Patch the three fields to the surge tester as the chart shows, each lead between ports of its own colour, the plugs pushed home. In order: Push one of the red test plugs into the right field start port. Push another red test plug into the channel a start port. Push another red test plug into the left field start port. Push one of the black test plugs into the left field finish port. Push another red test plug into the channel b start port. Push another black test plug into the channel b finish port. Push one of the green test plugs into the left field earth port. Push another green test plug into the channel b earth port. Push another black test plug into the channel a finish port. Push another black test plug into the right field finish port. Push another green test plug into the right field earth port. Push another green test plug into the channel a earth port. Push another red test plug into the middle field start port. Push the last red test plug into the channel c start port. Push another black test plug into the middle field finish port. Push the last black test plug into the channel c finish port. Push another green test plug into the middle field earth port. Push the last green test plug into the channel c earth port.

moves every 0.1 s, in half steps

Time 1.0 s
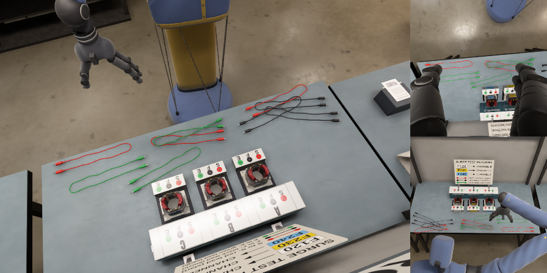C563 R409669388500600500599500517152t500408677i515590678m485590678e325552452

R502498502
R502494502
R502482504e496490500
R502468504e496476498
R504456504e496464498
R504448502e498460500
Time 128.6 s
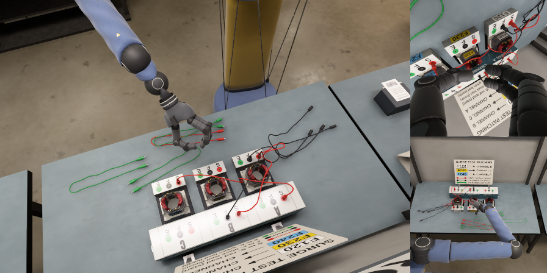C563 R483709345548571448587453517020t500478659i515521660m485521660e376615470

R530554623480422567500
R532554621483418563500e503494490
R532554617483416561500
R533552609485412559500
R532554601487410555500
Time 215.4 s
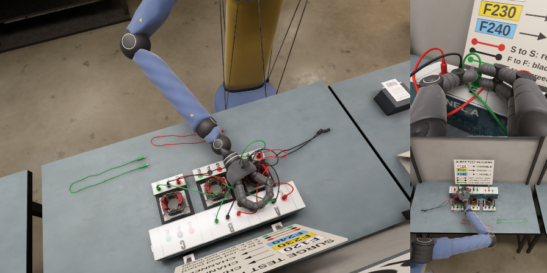C563 R538723293554507416417489446002t500487659i515511660m485511660e422675439

hold
Rt500513492i500490495m500488494
Rt500504496i500498497m500497497
Rt500495500i500507500m500506499
Rt500491501i500510500m500509500
Rt500491502i500510501m500510501
R500502504t500492501i500506501m500509502
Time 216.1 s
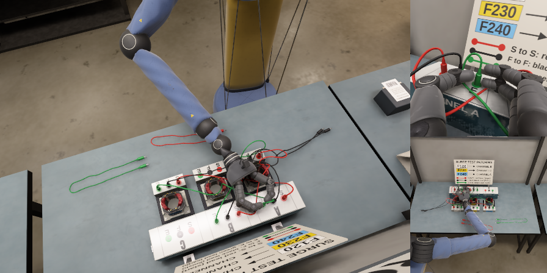C563 R538724293554507416417489446017t500480658i515520660m485518659e422675439

Rt500494501i500502501m500508502
Rt500495500m500506501
R500500506t500496501i500499500
R497494512t500497501
R488486521t500499501
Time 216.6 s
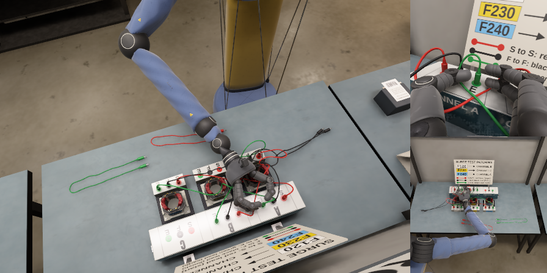C563 R537723295554507416417489446026t500474659i515521660m485524660e420675440

R479478532t500503499i500498499m500499499
R463476537t500507497i500496498m500495498e458476523
R447476536t500510496i500494497m500492497e452470526
R433478529t500501501i500501501m500498501e451468532
R424480522e453468534
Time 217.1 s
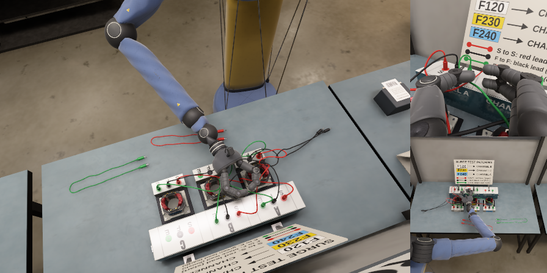C563 R523718303554507416417489446015t500481657i515518659m485519659e409668447

R434462519493496509500i500504502e452454526
R460430521484488529500
R478402528474482548500t500499500
R479388538467476563500
R478404548464470575500e438386523
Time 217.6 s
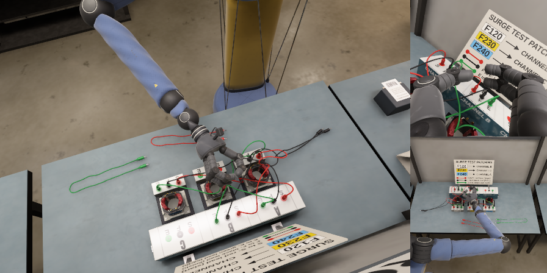C563 R513697310562512422438447442020t500478658i515520660m485521660e393648453

R477440556463468581500e448396524
R477476562463464585500e458412527
R478502566465460583500
R480520569467456582500
R484536571469452580500
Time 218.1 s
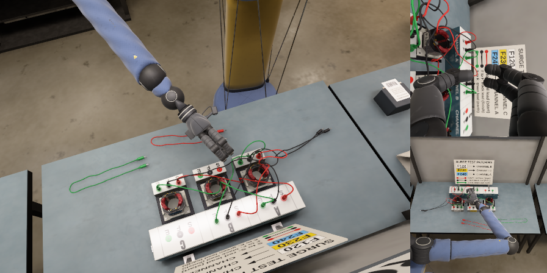C563 R507696328567539437515409460020t500478658i515520660m485521660e382626461

R486542575469446578500
R486548575470440574500
R490550575472436570500
R490552573474432566500e503478486
R492550570477430562500e510478473
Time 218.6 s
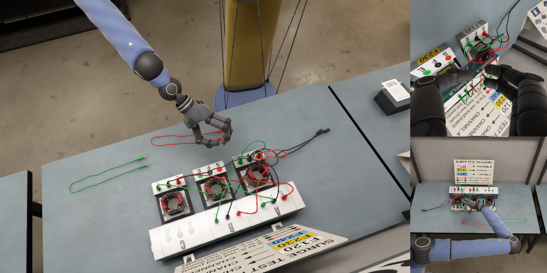C563 R502710348563566459576436513020t500478658i515520660m485521660e380619462

R495550566479424558500
R497552562481420555500
R499552556484418551500
R502550550486416549500
R503548542490414545500e553494414
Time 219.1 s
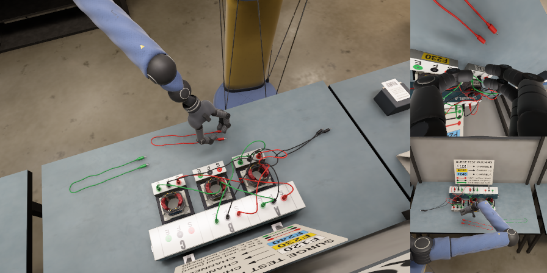C563 R501725364546588487561479576020t500478658i515520660m485521660e386617451

R503548536496414544500e566494401
R504548528501412542500e577496396
R504550520505414539500e589498391
R507552515509422535500e602500388
R507548509510434529500
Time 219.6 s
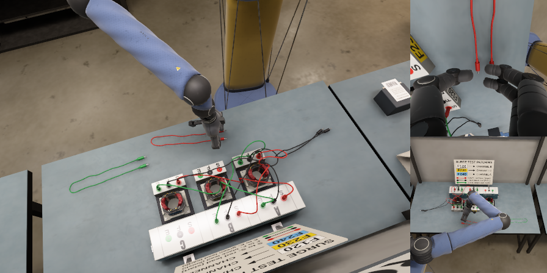C563 R500740370516598513495487599020t500478658i515520660m485521660e406616425

R506538502508454521500e578500428
R504524502507472515500e561492447
hold
R502498502
hold
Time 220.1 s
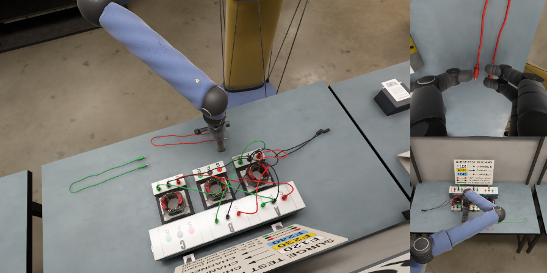C563 R500745371505598519479483596020t500478658i515520660m485521660e418615415

hold
hold
hold
R504500502
hold
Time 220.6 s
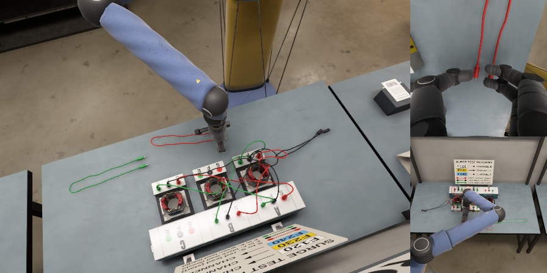C563 R501745370505598519480483596020t500478658i515520660m485521660e418615414

hold
hold
R502510504500512500500t500501499i500499499m500499499
R501520506500522502500t500504499i500497499m500497499
R501522506500516502500t500502500i500499500m500499500
R502518502t500503499i500497499m500497499
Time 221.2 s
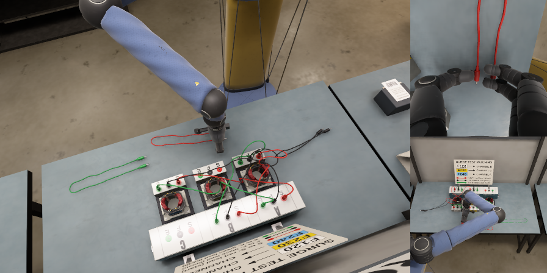C563 R501749371506598518490482598016t500481658i515519660m485519660e418618415

R502514502t500505498i500495498m500495498
R502508502t500500501i500499500m500499500
R502502502498500500500t500502500i500498500m500498500
Rt500497502i500502502m500502502
Ri500502501
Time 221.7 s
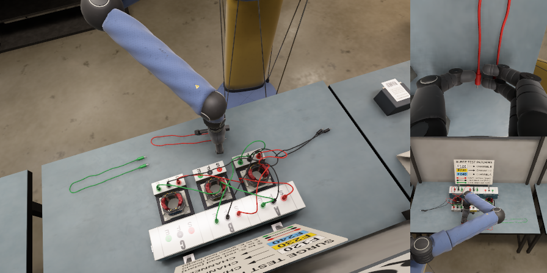C563 R501752371506598518490483598011t500483658i515516659m485516659e418619415

Rt500503501i500497501m500497501
Rt500504501i500495500m500495500
Rt500505500
Rt500504500i500495500m500495500
Rt500499500i500495500m500500499
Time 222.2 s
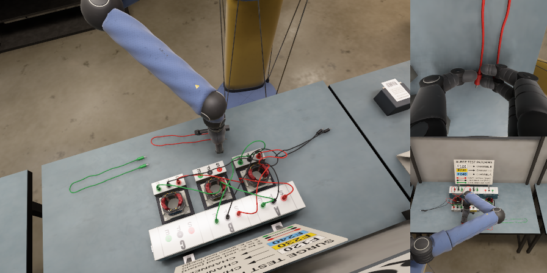C563 R501752371506598518490483598005t500486659i515513660m485513661e418619415

Rt500499500i500499500m500499500
Rt500503498i500497498m500496498
hold
R502496502
R502490502t500504498
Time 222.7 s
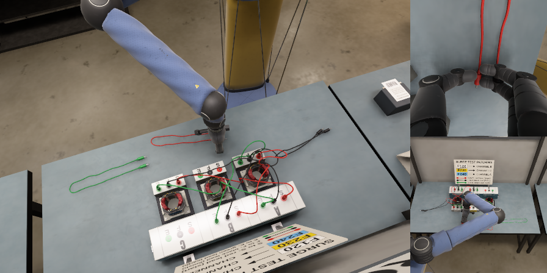C563 R501752371506598518490483598004t500485659i515511660m485512660e418619415

R502484502
R502474502t500505497i500497498m500496498
R502464502
R502458502
R502460504
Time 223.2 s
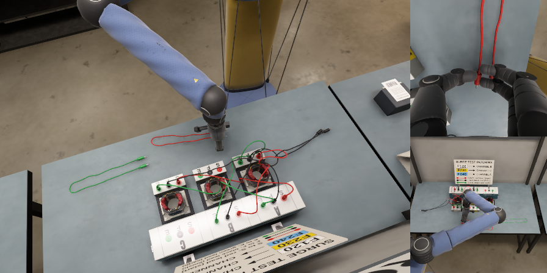C563 R501745371506598518490483598003t500486659i515511659m485512660e416616416

R502474502
hold
hold
R500490500497522494500t500506497i500496499m500495498e474498522
R498480498493546485500i500496498m500494497
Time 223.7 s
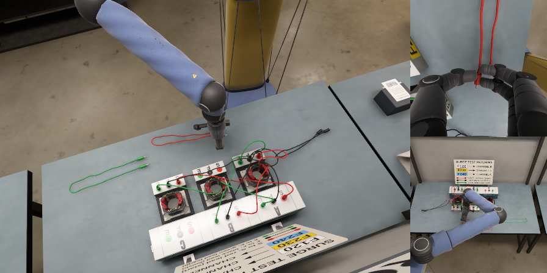C563 R501741371509598516496484599003t500486659i515511659m485512660e414615418

R494474498492568475500t500507496i500495498
R491474493492586469500t500508495m500493496
R491474487497594466500t500509495i500494497m500492496
R493474483501596462500e419510608
R494476479505594458500m500491496
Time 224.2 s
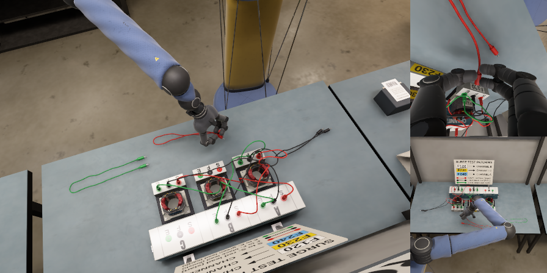C563 R500735367538592494562479575003t500486659i515510660m485513660e392618442

R494476477510592455500i500493497
R492478473514590451500
R492478471518588447500
R493478469521586442500
R493478467523582440500e475508554
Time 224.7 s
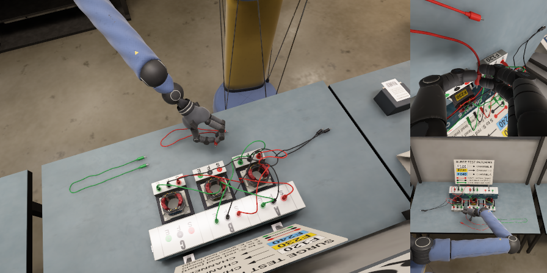C563 R498729358558573466579439504003t500486659i515510660m485512661e380621462

R495482465527578436500e485514539
R497484464528576432500e492520527
R499488464530572426500
R499488462530566424500
R503492462531560420500
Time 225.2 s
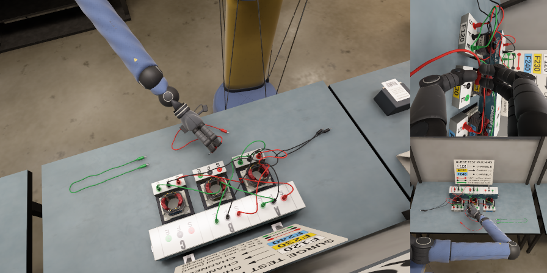C563 R497725347565548441512417446003t500486659i515510660m485512661e379627469

R507492462529556416500t500510494
R509496463529550412500
R511502465529546412500e532578483
R513514469527540414500e538586481
R516526473523534420500e546598484
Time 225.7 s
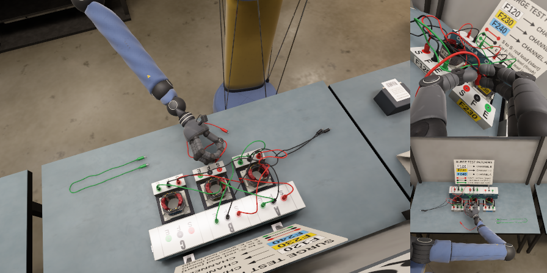C563 R499725336560519422432460438003t500486659i515510660m485512661e385644466

R514532481515524437500e543590490
R511528489509516459500e535568493
R506514497504510478500e520540496
hold
hold
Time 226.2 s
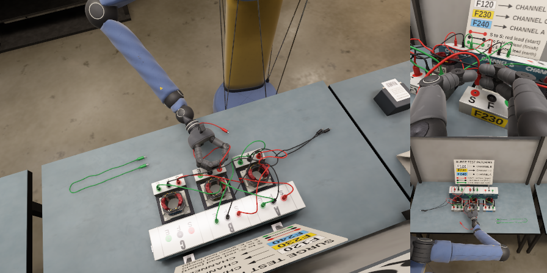C563 R501731333554507416416492446003t500486659i515510660m485512661e391658464

hold
R502498502
hold
hold
hold
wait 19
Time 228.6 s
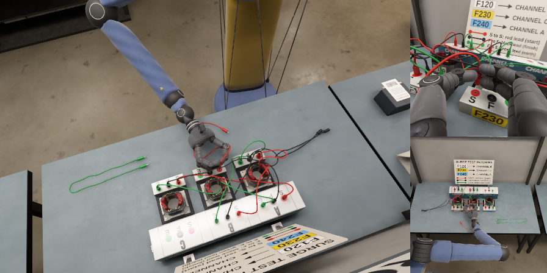C563 R501731333554506416416491446003t500486659i515510660m485512661e391658464

hold
hold
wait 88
R502506502502500496500
R502514502505500492500t500513492i500491495m500488494
R502512502t500514491i500490494
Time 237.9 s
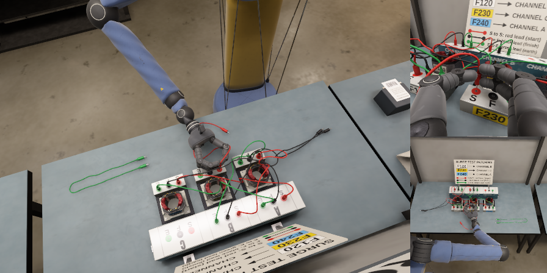C563 R501733333554506416416495446003t500486659i515510660m485512661e392659464

R502508502
R502506502m500487493
R502506502
R502504502
R502506504
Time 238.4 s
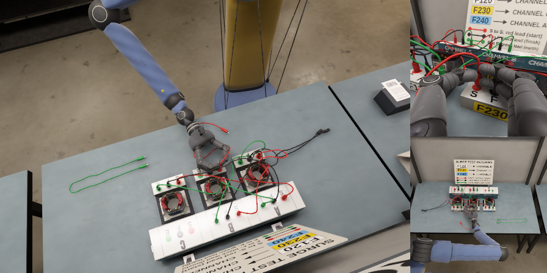C563 R501735333554506416416495446003t500486659i515510660m485512661e393661464

R500512504
R500516502
R500516502
R500518504
R500520504502500500500
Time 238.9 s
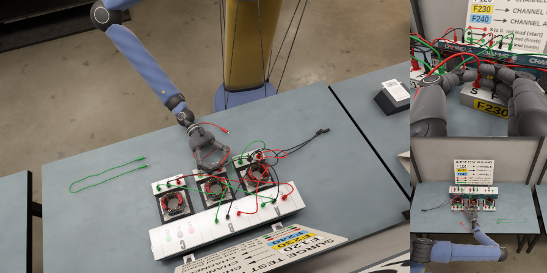C563 R501738333554506416416495446003t500486659i515510660m485512661e394663464

R502518504
hold
R502512504
R502508504
R502504504
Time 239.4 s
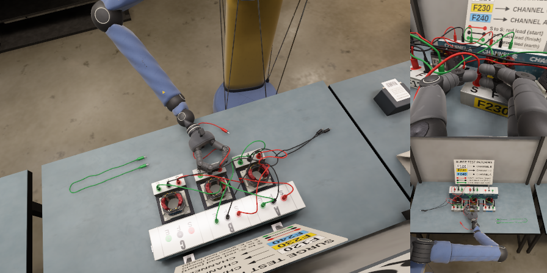C563 R501738333554506416416496446003t500486659i515510660m485512661e394663464

R502502504
hold
hold
Rt500513492i500492495m500489494
Rt500505496i500499498m500497497
Rt500495499i500508500m500505499
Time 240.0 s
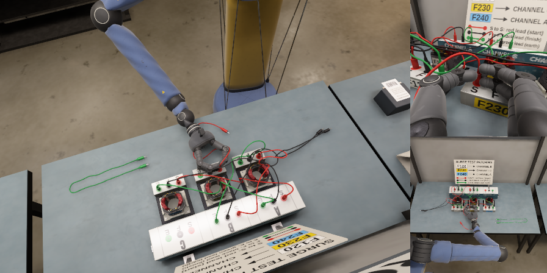C563 R501738333554506416416496446003t500486659i515510659m485513660e394663465

Rt500492499i500511500m500508499
Rt500491500i500511501m500509500
Ri500506501m500509501
Rt500498500
Rm500506501
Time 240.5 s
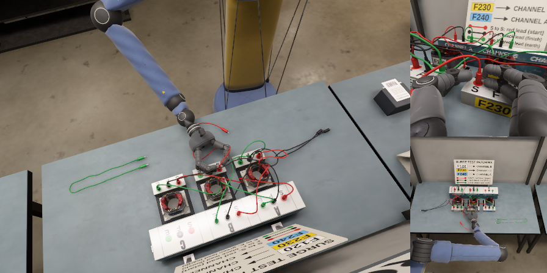C563 R501739333554507416416496446021t500477658i515521660m485521660e394663465

R498496506m500504501
R493492511
R486486521
R481482533m500499500e481478514
R483470535495496512500m500497500
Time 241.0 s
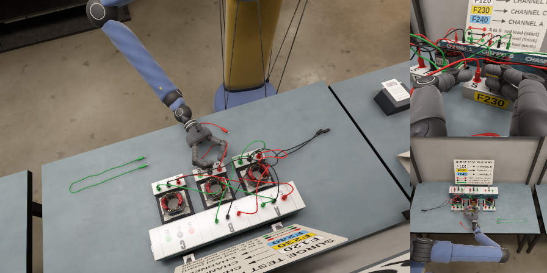C563 R497736338554507416416495446022t500478658i515521660m485524660e391659467

R488456523491488531500t500501501
R491450517486480553500
R486452523482472573500
R483460533479464585500m500499500
R484464543477458588500e462396521
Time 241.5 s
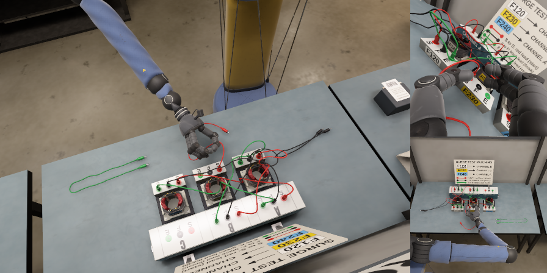C563 R494726345561529427450442435020t500478659i515521660m485521660e380638472

R490472549475454586500
R496480554475448584500
R503492558477444580500
R509498559478440576500
R517506562478434572500
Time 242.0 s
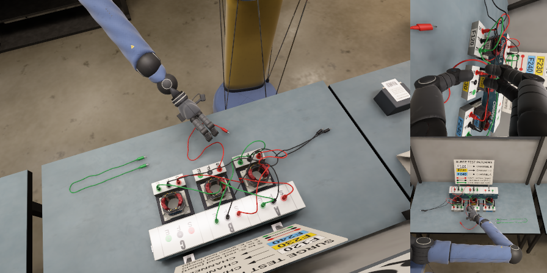C563 R493724360560560446535420451020t500478659i515521660m485521660e375621476

R521514560480428569500
R525520558483424565500
R532524555483422561500e523502444
R532528551485420557500
R530528545489418555500
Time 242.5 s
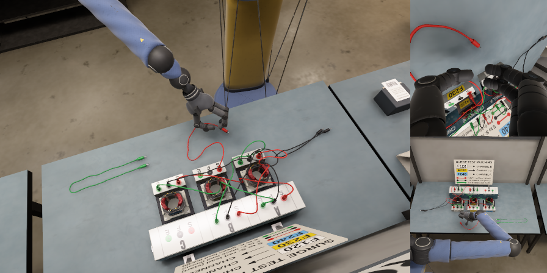C563 R500732376548583473588453511020t500478659i515521660m485521660e379620466

R529530539492416553500
R527530532494416552500e565512391
R524534524498418550500
R519536516500424548500
R515538509503436540500
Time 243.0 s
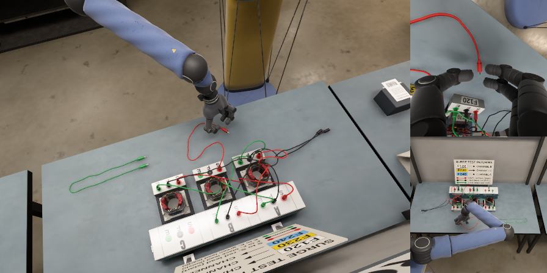C563 R505742383520598494566491574020t500478659i515521660m485521660e395624440

R510530505504454530500
R506520502504474520500
hold
hold
hold
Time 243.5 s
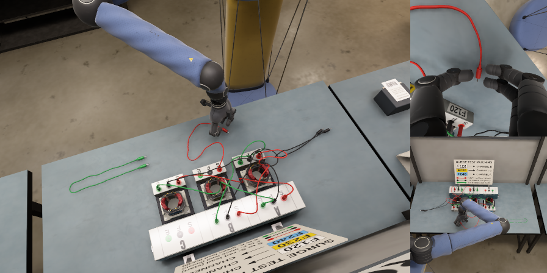C563 R505746383509600498554496584020t500478659i515521660m485521660e405626429

R504512504t500500499
R505524506500500502500t500502498i500498499m500498499
R505526506t500502500i500497500m500497500
R504518502t500502499i500498499m500498499
R502512502t500504498i500496498m500496498
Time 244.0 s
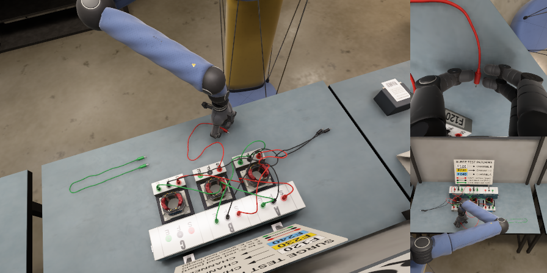C563 R506752384508600499554497584016t500481658i515519660m485518660e407629428

R502508502t500500499i500499500m500499500
Rt500502499i500498499m500498499
Rt500498502i500501501m500501501
Rt500502502i500498502m500497501
Rt500503501i500497501m500496501
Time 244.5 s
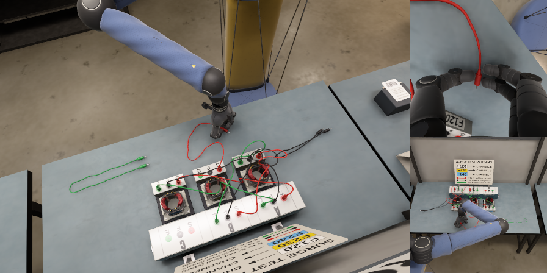C563 R506752384508600498554497584012t500482658i515517659m485516660e407630428

Rt500504501i500496501
Rt500504500i500496500m500495500
Rt500499500i500496501m500499500
Ri500496501m500501500
Rt500501499i500499500m500498499
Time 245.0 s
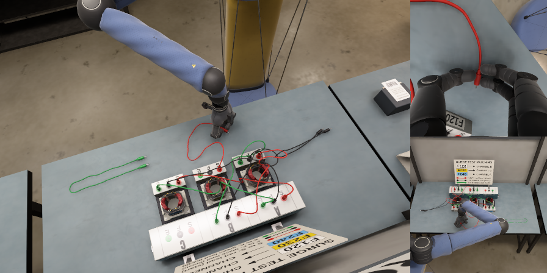C563 R506752384508600498554497584007t500483658i515512660m485514660e407630428

R500500502t500505498i500498499m500496498
Rt500508497i500497498m500493497
Rt500507496i500496498
Rt500507497
R502492502m500494497
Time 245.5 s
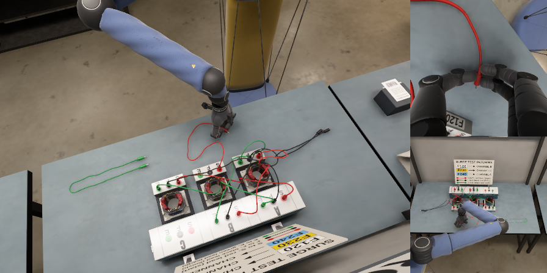C563 R506752384508600499554497584004t500486658i515512659m485512660e407630428

R502484502
R502474502i500495498m500493497e496484500
R502466502
R502458502
R502458502
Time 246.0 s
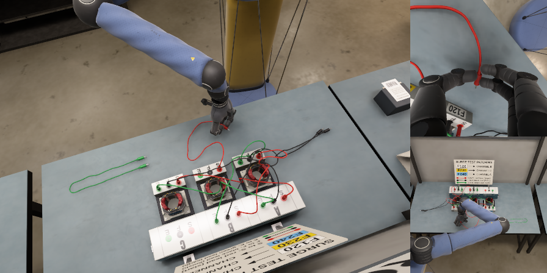C563 R506746384508600498554497584004t500486658i515512660m485512660e405626428

R502472502
hold
hold
hold
R500470500497518490500t500508496i500494497m500492497
